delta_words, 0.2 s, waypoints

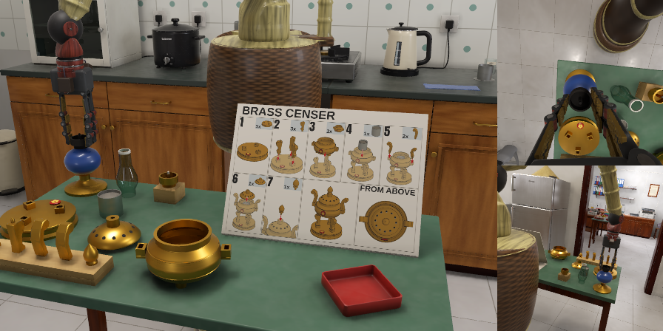R -444 402 1286, 0 100 1, 99 0 -14, 46. Camera 551, 0 35 94, 100 0 0

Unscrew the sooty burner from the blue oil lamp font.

R down 1 near 1 ccw 28 close 8
